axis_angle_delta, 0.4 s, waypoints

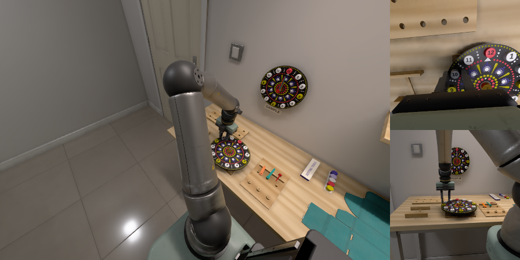R 294 -384 56, 0 0 -100, -100 -3 0, 31. Base. Camera -6 97 672, 53 -46 -72, -66 -76 0

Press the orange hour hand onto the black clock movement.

position: -3.1 0.0 4.2; rotation: -0.35 0.07 -0.94 0.5
base: 0.0 0.0 0.0
